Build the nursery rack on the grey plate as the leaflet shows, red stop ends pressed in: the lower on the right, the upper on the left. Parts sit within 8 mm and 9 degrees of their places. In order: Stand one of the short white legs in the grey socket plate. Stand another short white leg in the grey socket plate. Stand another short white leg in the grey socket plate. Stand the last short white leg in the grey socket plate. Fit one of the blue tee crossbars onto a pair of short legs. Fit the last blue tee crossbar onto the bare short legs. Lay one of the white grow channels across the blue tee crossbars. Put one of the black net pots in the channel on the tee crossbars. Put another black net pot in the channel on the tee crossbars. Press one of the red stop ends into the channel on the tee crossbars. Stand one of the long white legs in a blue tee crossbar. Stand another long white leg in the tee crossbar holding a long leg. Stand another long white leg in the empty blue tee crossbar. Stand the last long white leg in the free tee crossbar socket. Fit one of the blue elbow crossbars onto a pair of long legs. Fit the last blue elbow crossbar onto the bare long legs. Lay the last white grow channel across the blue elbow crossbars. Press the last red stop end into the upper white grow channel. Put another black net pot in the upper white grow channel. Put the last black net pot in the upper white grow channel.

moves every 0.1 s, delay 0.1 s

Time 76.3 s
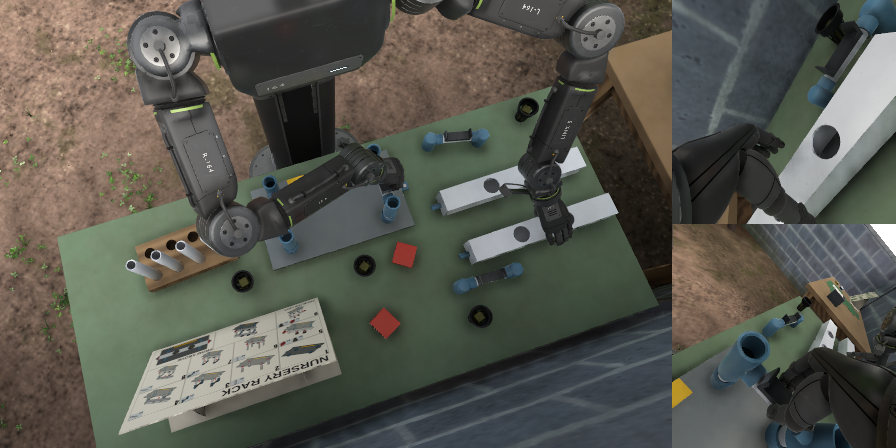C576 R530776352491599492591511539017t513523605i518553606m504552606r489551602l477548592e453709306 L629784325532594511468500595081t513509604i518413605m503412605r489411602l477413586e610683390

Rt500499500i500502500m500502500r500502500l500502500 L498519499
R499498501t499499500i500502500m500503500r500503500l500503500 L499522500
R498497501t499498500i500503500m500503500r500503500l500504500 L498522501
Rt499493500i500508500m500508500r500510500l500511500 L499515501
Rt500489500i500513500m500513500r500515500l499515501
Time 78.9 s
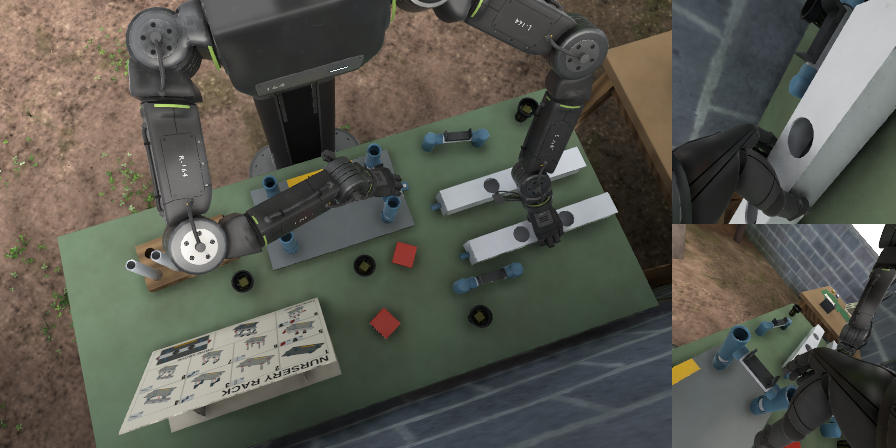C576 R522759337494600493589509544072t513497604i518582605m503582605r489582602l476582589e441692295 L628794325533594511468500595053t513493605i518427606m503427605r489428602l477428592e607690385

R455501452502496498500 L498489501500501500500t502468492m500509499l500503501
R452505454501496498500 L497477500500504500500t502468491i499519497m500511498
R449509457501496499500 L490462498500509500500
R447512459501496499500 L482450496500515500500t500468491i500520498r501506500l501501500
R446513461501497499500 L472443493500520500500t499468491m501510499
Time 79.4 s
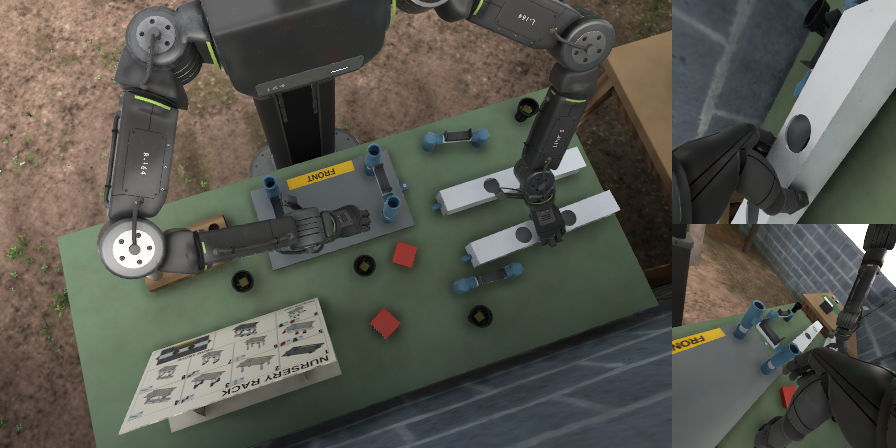C576 R503759317497600496586505550072t513497604i518582605m503582605r489582602l476582589e420682293 L627788324533594510472499596050t515489605i517426605m503427605r489427602l477429592e609686388

R446515463501497499500 L464442491500523500500
R445516465501497499500e461504517 L458444489499524500500
R443517467501496499500e464505518 L455447488499525500500
R442518471501496499500e468505518 L454449487500525500500
R440520476 L454451487500525500500t498468491
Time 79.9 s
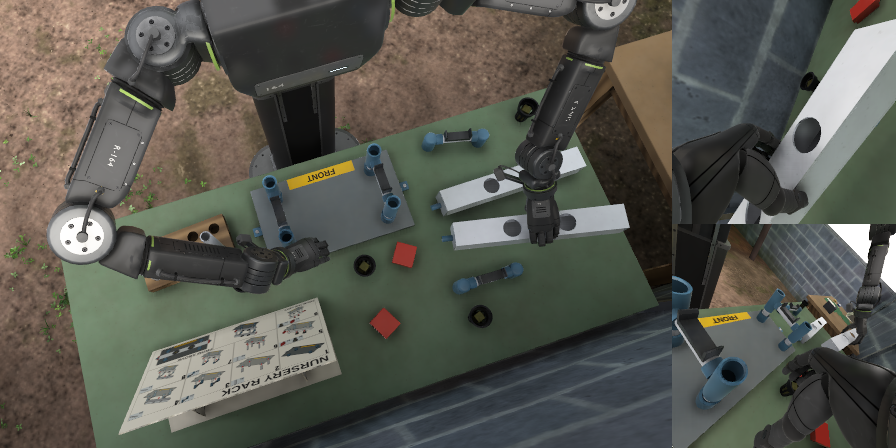C576 R481766301498600498584503554072t513497604i518582605m503582605r489582602l476582589e402682300 L614766320535594499503500600050t514489605i517426605m504427605r490428602l477429592e613674398

R439521482501497499500 L455452487500525500500
R438523487 L455453488500525501500
R441523491501497500500 L456454488500525501500
R447523494 L457455488500525500500
R461523496500498500500 L458456488500525500500
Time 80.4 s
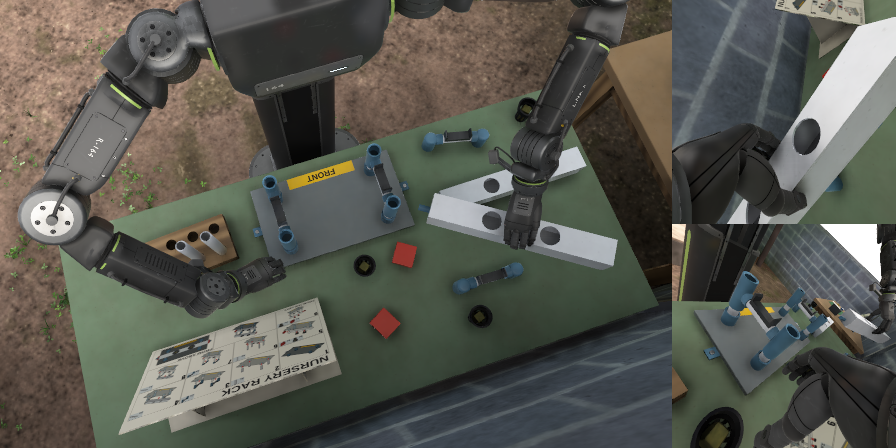C576 R456775294500600500582500557072t513497604i518582605m503582605r489582602l476582589e390685309 L595746315532594487538500593050t513489605i517427605m504427605r490427603l477429592e613668402

R475521498e499508504 L459457487500525500500
R487514500e503505499 L458459486500525501500
R495507500 L457461484500525501500
L457465482500525500500
L456470479500525500500
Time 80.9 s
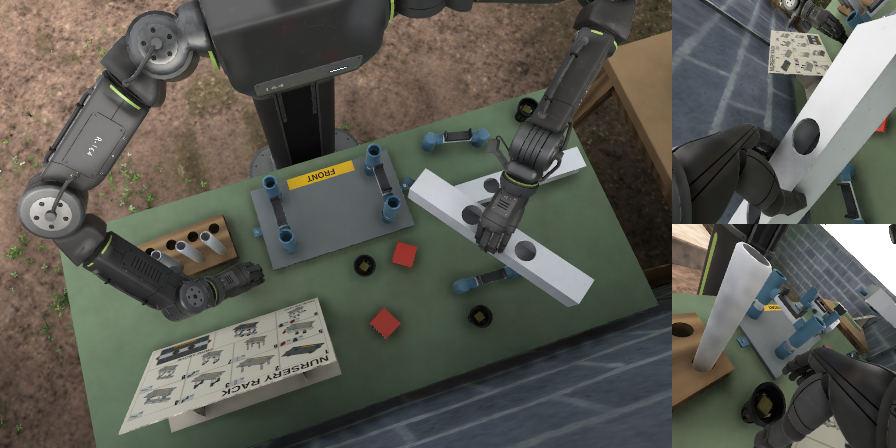C576 R445782292500600500581500559072t513497604i518582605m503582605r489582602l476582589e388688311 L578729308526594477568499574050t512489605i517427605m504427605r490427603l477429592e613663398

L456478476500525500500e494482455
L455486474500525501500e491484450
L454493476500524501500e488489449
L453499482499524501500e488496455
L452502496499524500500t501467491i501519498m500510499r500505499e489501464
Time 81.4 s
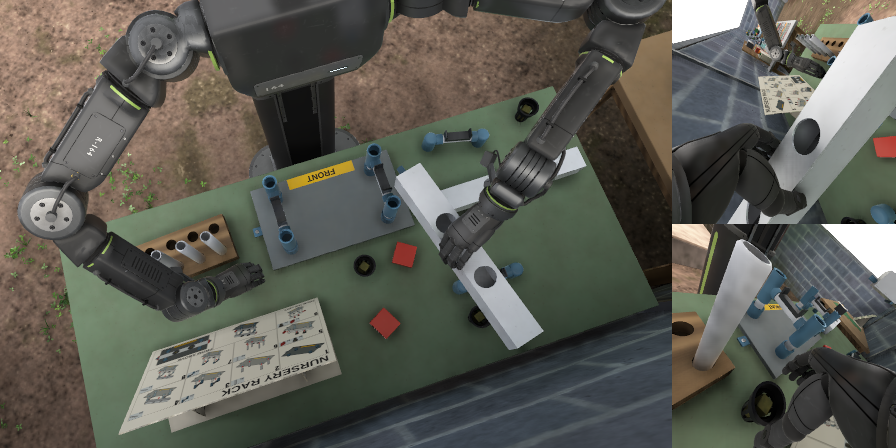C576 R445783292500600500581500559072t513497604i518582605m503582605r489582602l476582589e388688311 L559721298516594470589499545050t512489605i517427605m504427605r490427603l477429592e611656380

L453503509499524500500e491503473
L455504522500524500500e494505482
L458503529500525500500e495506486
L462503534500525500500e496506490
L464503536500525501500e497506492
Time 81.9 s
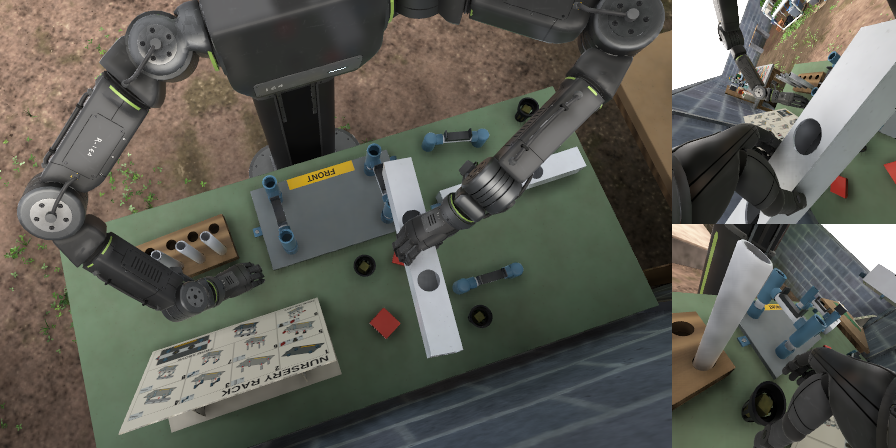C576 R445783292500600500581500559072t513497604i518582605m503582605r489582602l476582589e388687311 L540723301505594466599499511050t512489605i518427605m504427605r490427602l477429592e607657369

L466503537500524501500
L467503537500524500500
L467503537500524500500
L468503537501525500500
L468503536501525500500t502467491r500506500e491505481
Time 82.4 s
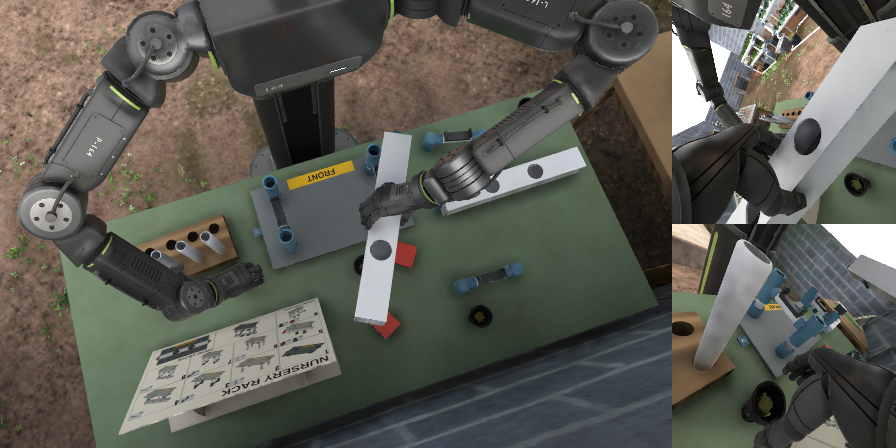C576 R445783292500600500581500559072t513497604i518582605m503582605r489582602l476582589e388688311 L525725316493594466597499476050t512489605i518427605m504427605r490427602l477429592e606659365

L468504535501525500500e489504478
L469506534500524500500e485504475
L470510534500524500500e484508474
L472515532500524501500e482512473
L474520530501525501500
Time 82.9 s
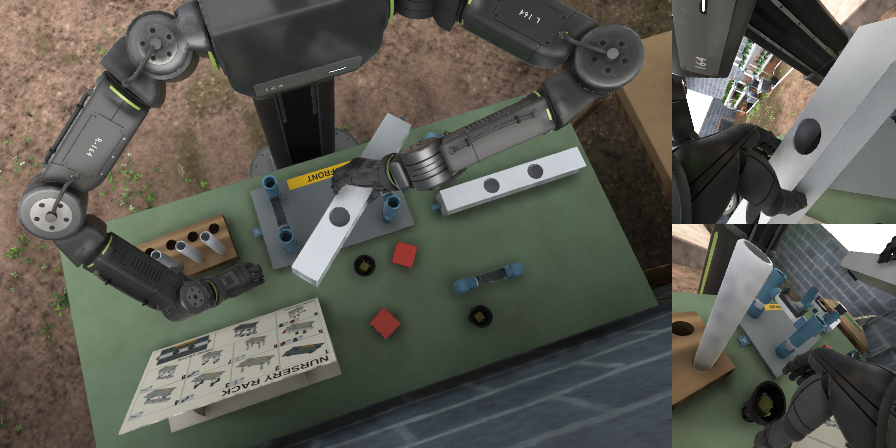C576 R445783292500600500581500559072t513497604i518582605m503582605r489582602l476582589e388688311 L511728330482594471582498443050t513489605i518427605m504427605r490427602l477429592e601661356

L478527525501525500500
L482532521500524500500
L487537515500524500500
L491539511500524500500e477530481
L496539507500523500500e478527484
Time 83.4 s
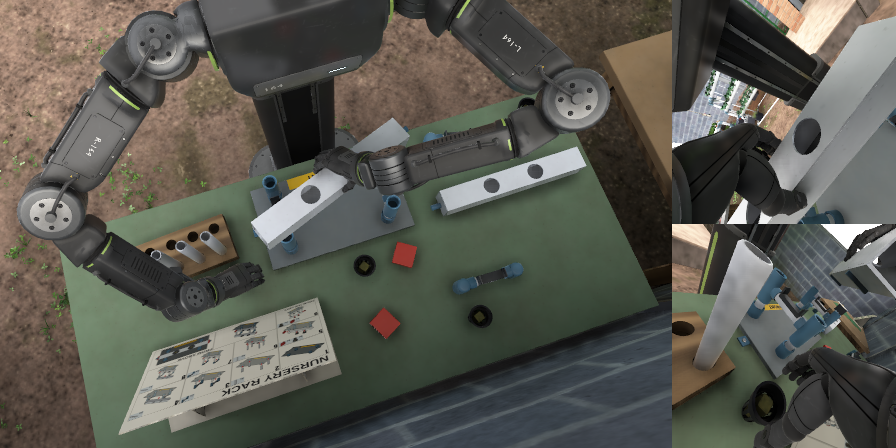C576 R445783292500600500581500559072t513497604i518582605m503582605r489582602l476582589e388688311 L502739340473594480557499418050t513489605i518427605m504427605r490427602l477429592e591671345

L498537505500522500500e479524486
L500531503500517500500e483519490
L500525502500513500500
L501515501
hold
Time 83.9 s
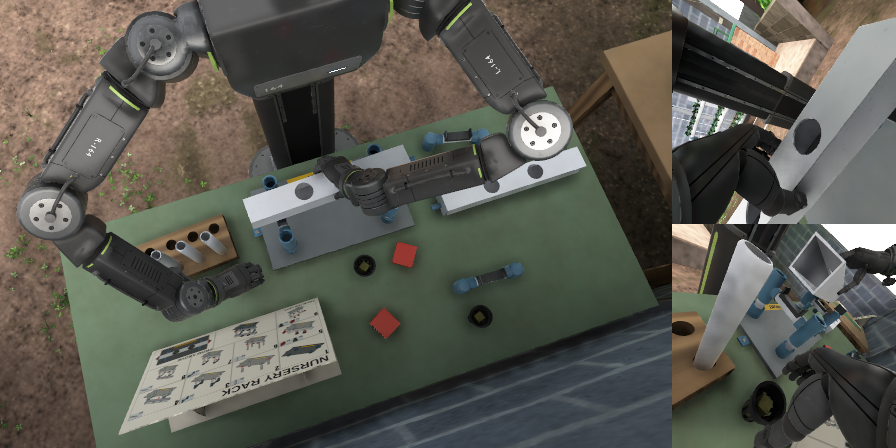C576 R445783292500600500581500559072t513497604i518582605m503582605r489582602l476582589e388688311 L500755342468594489531499405050t513489605i518427605m504427605r490427602l477429592e583681340

hold
hold
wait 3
R502499502 L502499502
Lt503467491i499519498
hold
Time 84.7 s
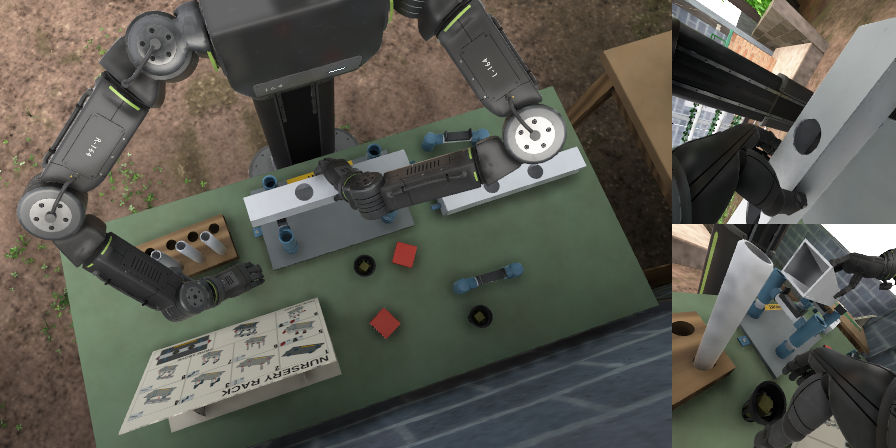C576 R445783292500600500581500559072t513497604i518582605m503582605r489582602l476582589e388688311 L501757342468594490529499404050t513489605i518427605m504427605r490427602l477429592e582682339

hold
hold
L501497501500502498500
L501496501500503496500
L500494500501504494500t500467491
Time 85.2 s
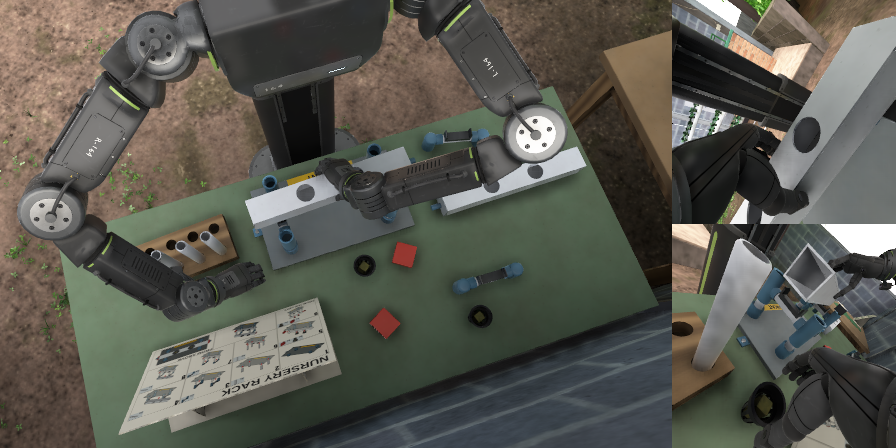C576 R446783292500600500581500559072t513497604i518582605m503582605r489582602l476582589e388688311 L501757342468594490528499404050t515490605i517427605m504427605r490428602l477429592e582682339

L500495500501504494500
hold
L500497501
L501498501500501499500t499467491
hold
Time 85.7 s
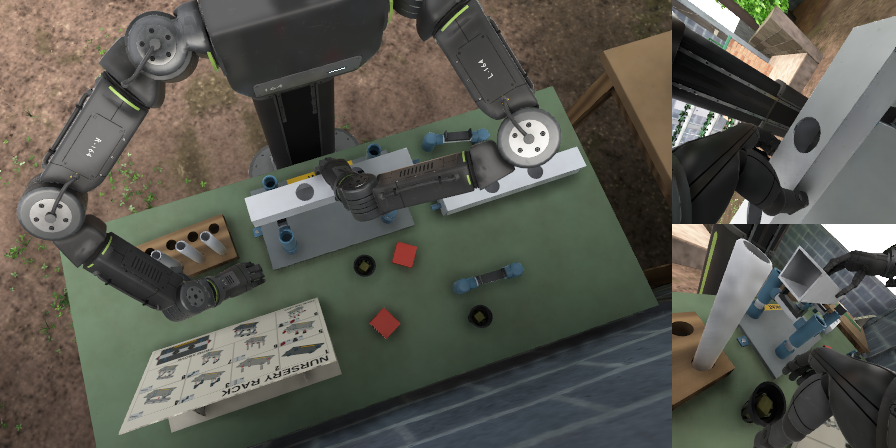C576 R445783292500600500581500559072t513497604i518582605m503582605r489582602l476582589e388688311 L501755341474596492524499403050t515490605i517427605m504427605r490428602l477429592e579680337

hold
hold
L500500502500499500500
L499502502501499500500
L500504502
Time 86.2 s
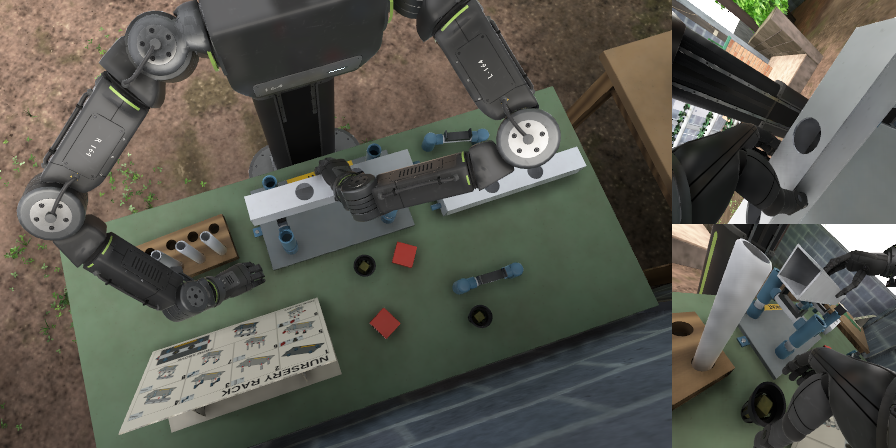C576 R445783292500600500581500559072t513497604i518582605m503582605r489582602l476582589e388688311 L501756341475596493524499403050t514490605i517427605m504427605r490428602l477429592e579680336

L500506502
L501507502
L501508502
L501509501
L501510501
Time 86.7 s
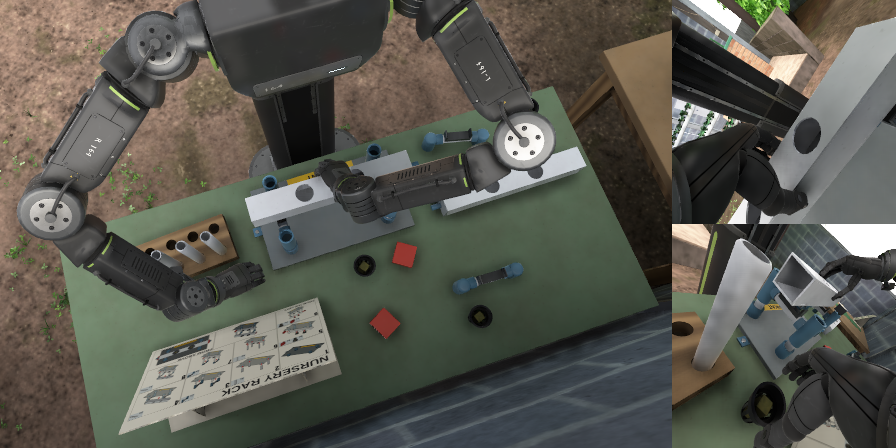C576 R446783292500600500581500559072t513497604i518582605m503582605r489582602l476582589e388688311 L501759342475597493524500403050t514490605i517427605m504427605r490428602l477429592e578682336

L500511501
L501511502t499467491i501519498
L501508502
L501503502
Le498498498
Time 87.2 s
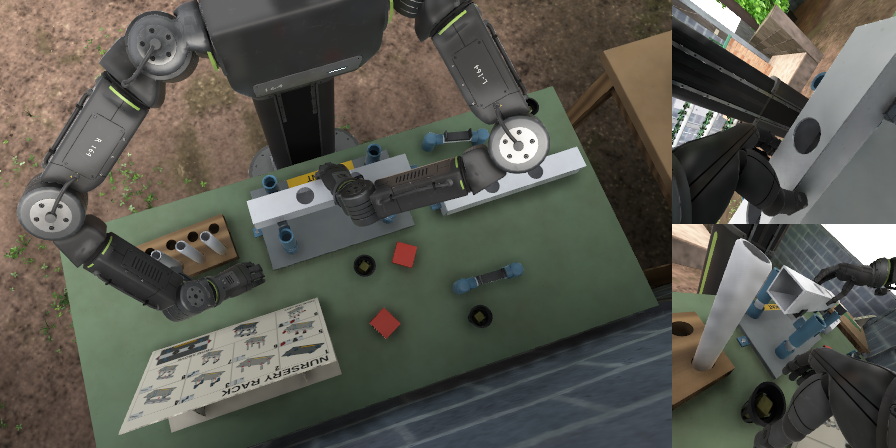C576 R446783292500600500581500559072t513497604i518582605m503582605r489582602l476582589e388688311 L501763341475597493524499403050t514490605i518427605m504427605r490428602l477429592e577685337

hold
hold
hold
R501505501 Lt499483498i500509500m500505500r500503500
R501511501 Lt499500500i500501500m500501500r500501500
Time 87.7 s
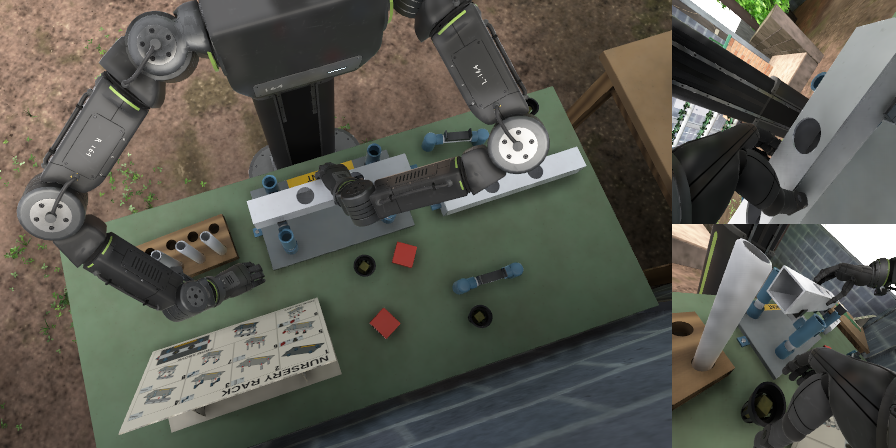C576 R446783292500600500581500559072t513497604i518582605m503582605r489582602l476582589e388688311 L501763342475597493524500403050t514490605i518427605m504427605r490428602l477429592e577685336

R501517501 L500498501t500501500i500499500m500499500r500499500l500499500
R501518501 Lt500501500i500498500m500498500r500498500
R501513501 Lt500501500i500497500m500497500r500497500l500498500
Lt500502500i500497500m500497500r500497500
Lt500510499i500492500m500492500r500492500l500494498
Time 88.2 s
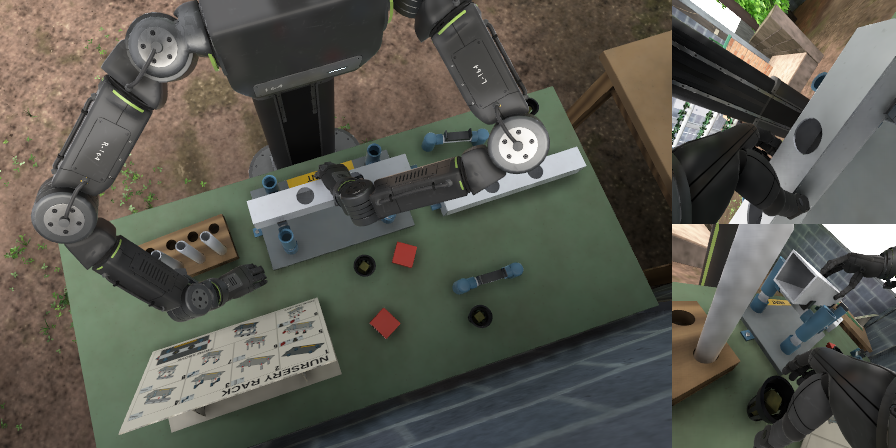C576 R446789292500600500581500559072t513497604i518582605m503582605r489582602l476582589e391692311 L501763341475597493524500403057t514493605i518424606m504425606r490425602l477427592e577684336

Lt499514500i500490500m500487500r500487500l499488495
Lt499515499i500490499m500488500r500490500l499487494
Lt499509499r500492500l499491496
Rt500501500 Lr500497500
R501500501t500507500i500494500m500494500r500495500l500495502 L501494501m500501500
